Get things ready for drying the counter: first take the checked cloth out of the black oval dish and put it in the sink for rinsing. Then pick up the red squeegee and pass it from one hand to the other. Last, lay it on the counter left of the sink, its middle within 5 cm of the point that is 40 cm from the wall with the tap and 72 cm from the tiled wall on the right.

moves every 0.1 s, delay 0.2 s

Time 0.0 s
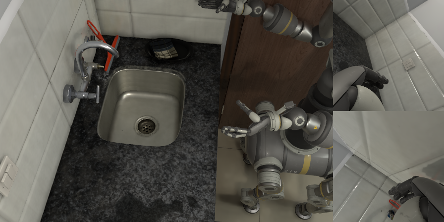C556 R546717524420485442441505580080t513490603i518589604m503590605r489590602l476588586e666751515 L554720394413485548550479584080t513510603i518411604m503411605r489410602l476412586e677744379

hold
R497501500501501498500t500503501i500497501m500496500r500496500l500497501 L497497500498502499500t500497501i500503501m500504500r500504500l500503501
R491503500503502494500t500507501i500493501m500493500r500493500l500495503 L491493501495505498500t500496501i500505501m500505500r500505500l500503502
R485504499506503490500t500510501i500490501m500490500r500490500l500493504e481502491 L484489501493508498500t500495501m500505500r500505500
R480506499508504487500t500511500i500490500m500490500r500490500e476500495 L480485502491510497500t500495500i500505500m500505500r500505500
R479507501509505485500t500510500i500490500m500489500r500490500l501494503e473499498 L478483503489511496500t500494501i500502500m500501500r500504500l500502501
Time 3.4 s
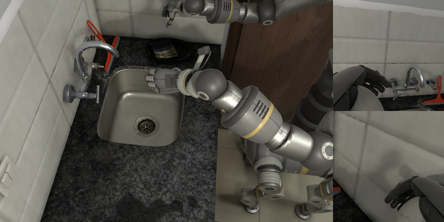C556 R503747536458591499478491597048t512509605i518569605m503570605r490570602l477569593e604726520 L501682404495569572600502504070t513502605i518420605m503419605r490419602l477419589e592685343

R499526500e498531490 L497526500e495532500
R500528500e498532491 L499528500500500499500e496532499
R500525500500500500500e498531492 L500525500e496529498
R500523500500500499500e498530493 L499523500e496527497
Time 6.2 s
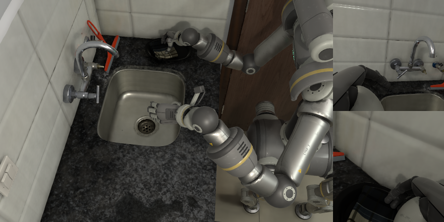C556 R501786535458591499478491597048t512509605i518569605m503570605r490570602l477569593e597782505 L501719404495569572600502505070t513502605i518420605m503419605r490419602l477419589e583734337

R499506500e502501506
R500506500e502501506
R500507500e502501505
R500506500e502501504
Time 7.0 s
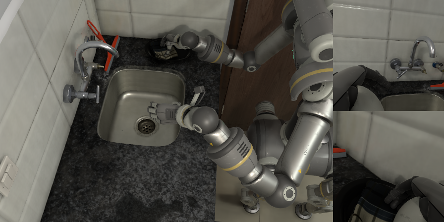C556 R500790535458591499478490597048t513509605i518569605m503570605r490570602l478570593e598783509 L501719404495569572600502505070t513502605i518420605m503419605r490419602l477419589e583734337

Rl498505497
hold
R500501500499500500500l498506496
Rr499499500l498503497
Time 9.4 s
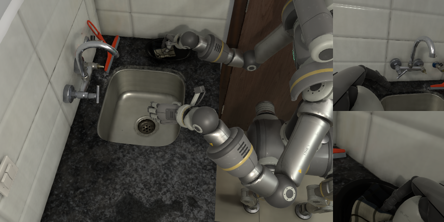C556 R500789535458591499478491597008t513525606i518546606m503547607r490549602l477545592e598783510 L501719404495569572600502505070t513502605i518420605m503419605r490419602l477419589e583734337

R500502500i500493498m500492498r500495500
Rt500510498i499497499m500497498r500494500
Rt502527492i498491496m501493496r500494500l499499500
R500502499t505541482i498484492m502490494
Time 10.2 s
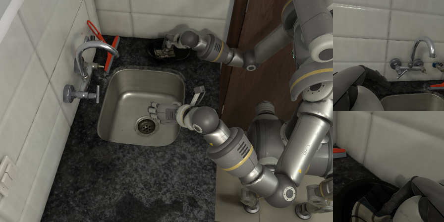C556 R500789535458591499478491597004t512527605i518542605m503544606r490540603l477540591e598782510 L501719404495569572600502505070t513502605i518420605m503419605r490419602l477419589e583734337

hold
hold
R499488497499499499500e495496511
R499475492498498497500e488490521
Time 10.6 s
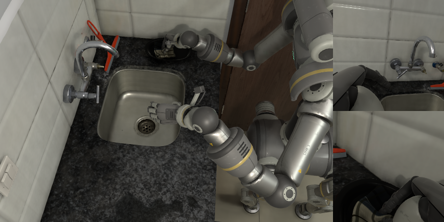C556 R500789535458591499478491597003t512527605i518543605m502544606r489539602l477539591e598782510 L501719404495569572600502505070t513502605i518420605m503419605r490419602l477419589e583734337

R498464486497497496500e480483526
R498458480496495494500e474479518
R497462471495493491500e470479501
R496470462494492489500m503487493r501496498
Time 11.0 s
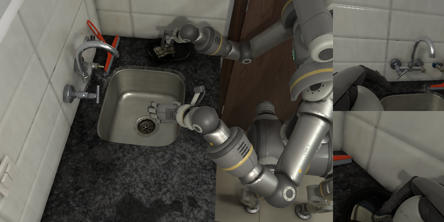C556 R500774529464593493473497596003t512527605i518543605m501543606r490538602l477540591e590776519 L501719404495569572600502505070t513502605i518420605m503419605r490419602l477419589e583734337

R495481455494492489500
R495490452494492489500
R496497450493491489500
R496501450493491489500
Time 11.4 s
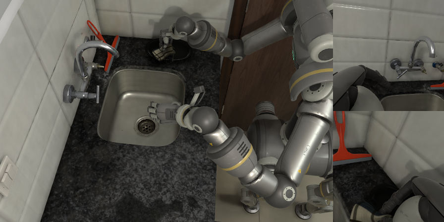C556 R498765510481596481462510592003t513527605i518542605m503543606r490537601l477540591e578768510 L501719404495569572600502505070t513502605i518420605m503419605r490419602l477419589e583734337

R496506451494492489500e489488463
R496512452494492489500e493489462
R496523457494492490500e495492480
R496532464494493491500e496495500
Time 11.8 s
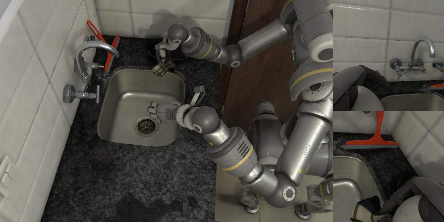C556 R497768488501595470453527584003t513527605i518542605m503543606r490537601l477540591e573763495 L501719404495569572600502505070t513502605i518420605m503419605r490419602l477419589e583734337

R497542476496495493500e499500511
R498547485497496495500e501504516
R500550493497497496500e503505519
R500551498e503504520
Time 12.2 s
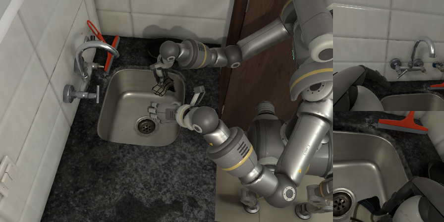C556 R496785476514593465450537578003t514527605i518542605m503543606r490536601l477540591e572762498 L501719404495569572600502505070t513502605i518420605m503419605r490419602l477419589e583734337

R500552500498499498500e502503517
R500552501498499498500e502503507
R499551501499499498500e503503498
R500550500499498499500e499499496
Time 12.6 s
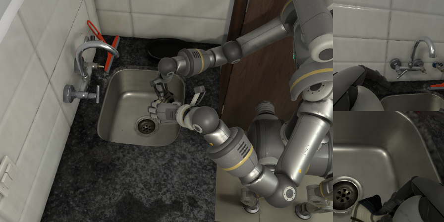C556 R496808475518591463450541576003t514527605i518542605m503543606r490536601l477540591e574764504 L501719404495569572600502505070t513502605i518420605m503419605r490419602l477419589e583734337

R500545499499498499500e497496496
R500538501499499499500e494493495
R500529500e493492494
R499519500e494493495
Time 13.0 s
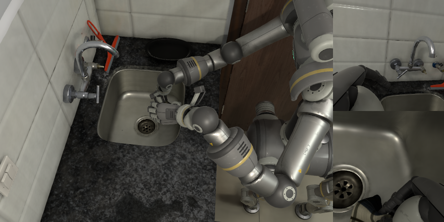C556 R496828475521590462449543574003t514527605i518542605m503543606r490536601l477540591e572762502 L501719404495569572600502505070t513502605i518420605m503419605r490419602l477419589e583734337

R500509500
R500503500500500499500
hold
R500499500
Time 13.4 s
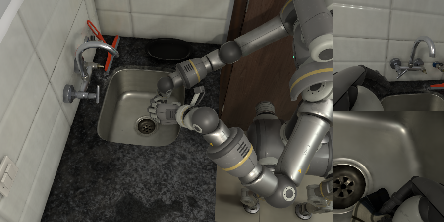C556 R496833475522590462449543574003t514527605i518542605m503543606r490536601l477540591e571760500 L501719404495569572600502505070t513502605i518420605m503419605r490419602l477419589e583734337

hold
hold
R500499500t505541477i497478489
Rt503531485i499488494m501496496r499505501l498506501
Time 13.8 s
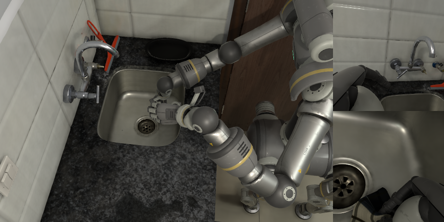C556 R496833475522590462449544574003t514527605i518542605m503543606r490536601l477540591e570760500 L501719404495569572600502505070t513502605i518420605m503419605r490419602l477419589e583734337

R500498500t500507497i500507500m500511500r498515502l498517502e499499505
R500497500t498489499i498520500m500519500r499524502l499523501e498498507
R500495501t498484500i496521500r500524500e499499506
R500492500t499483500i497517499m501513500r501514499l501508499
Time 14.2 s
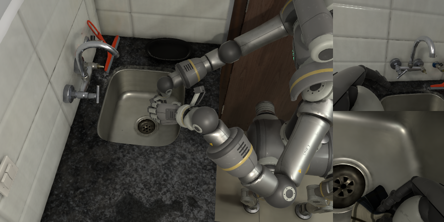C556 R496832475522590462449543574011t514528604i520551606m503553606r488550603l475555593e570760502 L501719404495569572600502505070t513502605i518420605m503419605r490419602l477419589e583734337

R499484501500501502500t500493500i499507499m501506500r501506499l502506499
R496473501500503504500i500501500
R495462502501504504500t500501500l501503499
R494454503502505505500
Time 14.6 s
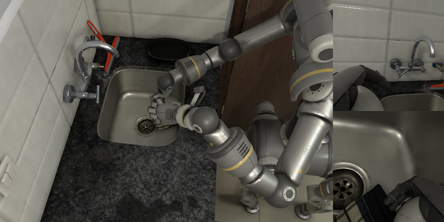C556 R495825475518591462449542575040t513513604i517566605m504565606r489565602l477566592e571760507 L501719404495569572600502505070t513502605i518420605m503419605r490419602l477419589e583734337

R494451503502506506500
R494451503501506506500
R493451504501506506500e493488512
R493451505502506507500
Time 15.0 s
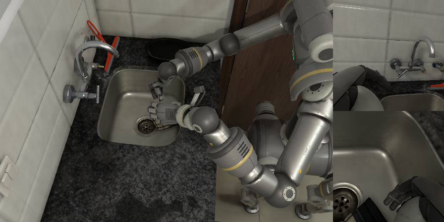C556 R492804477507593463453536581038t513514604i518565606m504565606r489565602l477567592e570759513 L501719404495569572600502505070t513502605i518420605m503419605r490419602l477419589e583734337

R491452509502507508500
R489455513502508508500
R487458519502509509500
R485461524503510511500
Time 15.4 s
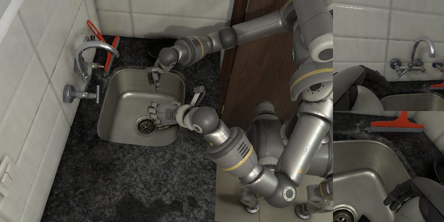C556 R488783481492594466458528586038t513514604i518565606m504565606r489565602l477567592e567753517 L501719404495569572600502505070t513502605i518420605m503419605r490419602l477419589e583734337

R484467528503511512500
R483472531503511512500e497488514
R482478534503511512500e498489515
R481482535503511512500e499492512
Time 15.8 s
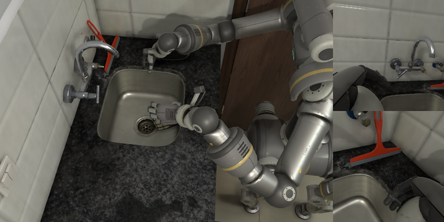C556 R480768493471592473469517593038t513514604i518565606m504565606r489565602l477567592e565748522 L501719404495569572600502505070t513502605i518420605m503419605r490419602l477419589e583734337

R482485535503512512500
R481485536503512512500
R481485537503511512500
R482486536504511512500
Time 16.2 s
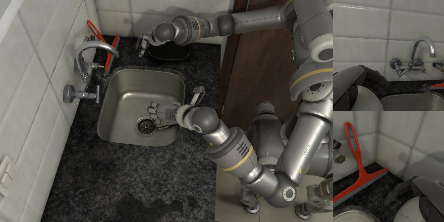C556 R471760510451586485484508598038t513514604i518565606m504565606r489565602l477567592e565745527 L501719404495569572600502505070t513502605i518420605m503419605r490419602l477419589e583734337

R483487534504511512500
R483487532503510511500
R486489526502508509500
R490492519502506507500
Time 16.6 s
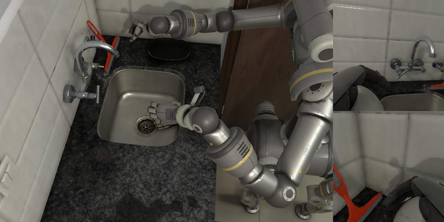C556 R463753525435576498499502600038t513514604i518565606m504565606r489565602l477567592e564741529 L501719404495569572600502505070t513502605i518420605m503419605r490419602l477419589e583734337

R495496510501504504500
hold
R500500500
hold
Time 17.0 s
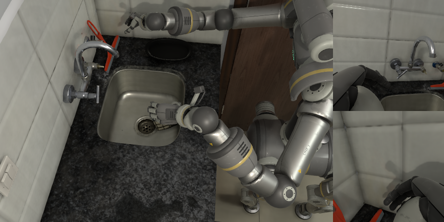C556 R460751531431572503505500600038t513514604i518565606m504565606r489565602l477567592e563740528 L501719404495569572600502505070t513502605i518420605m503419605r490419602l477419589e583734337

R500499500 L500499500
R500498500 L500498500
R500497500e496508506 L501498500e496504498
Re493516510 L501499500e492508497
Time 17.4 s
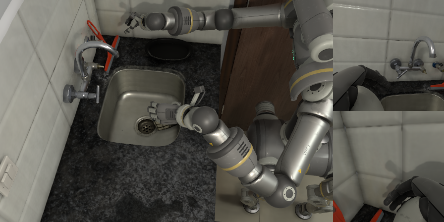C556 R460750531431572503505500600038t513514604i518565606m504565606r489565602l477567592e563739528 L501719404495569572600502505070t513502605i518420605m503419605r490419602l477419589e582734337

R499502500500500500500e491520511 L499500500500500500500e490510497
Re489518510 L499497500e489510497
Re488519510 L502497500e488510497
R500499500e488518508 Le489510498
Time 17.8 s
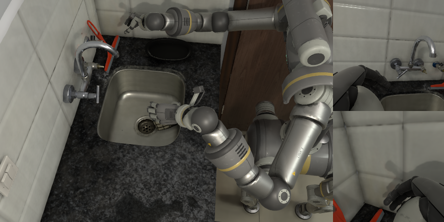C556 R460751531430572503505500600038t513514604i518565606m504565606r489565602l477567592e559747533 L501719404495569572600502505070t513502605i518420605m503419605r490419602l477419589e578738336

R499502500e490516506 L499501500e489510499
R500500500e492512505 L500500500e492508499
hold
R502502500
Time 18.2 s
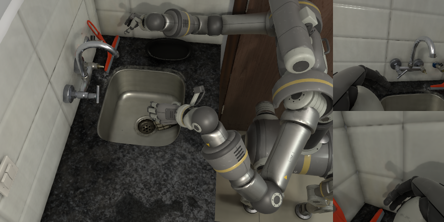C556 R460751531430572503505500600038t513514604i518565606m504565606r489565602l477567592e556753535 L502715404493569572600505505070t513502605i518420605m503419605r490419602l477419589e575740335

hold
hold
hold
hold
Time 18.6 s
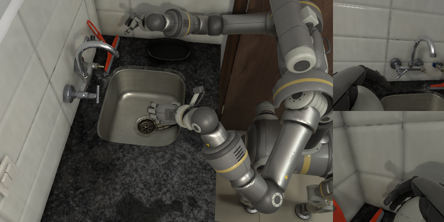C556 R460752531430572503505500600038t513514604i518565606m504565606r489565602l477567592e556753535 L501719404495569572600502505070t513502605i518420605m503419605r490419602l477419589e575741336

R499502500e499507494
Re499515485
Re499517480
Re500515477
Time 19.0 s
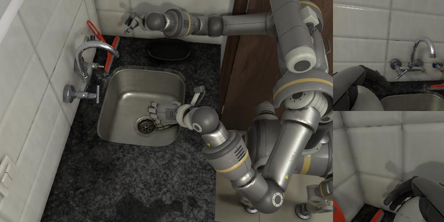C556 R460751531430572503505500600038t513514604i518565606m504565606r489565602l477567592e556756532 L501719404495569572600502505070t513502605i518420605m503419605r490419602l477419589e575741336

Re500514475
Re500513474
Re500511474
hold
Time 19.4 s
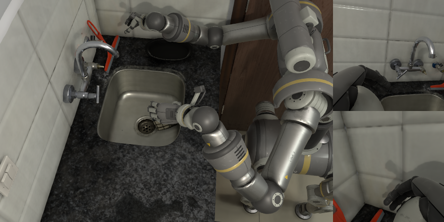C556 R460751531430572503505500600038t513514604i518565606m504565606r489565602l477567592e556762521 L501719404495569572600502505070t513502605i518420605m503419605r490419602l477419589e575741336

hold
hold
hold
hold
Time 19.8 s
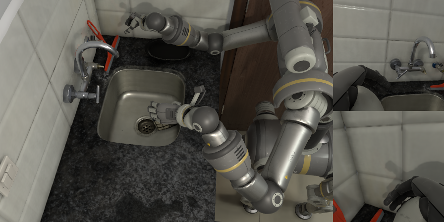C556 R460751531430572503505500600038t513514604i518565606m504565606r489565602l477567592e556763518 L501719404495569572600503505070t513502605i518420605m503419605r490419602l477419589e575741336

R491509502500500503500e501500505
R481518503500499507500e502499512
R473528505500499510500e502500512
R468532507500499512500e500499503 L500500500
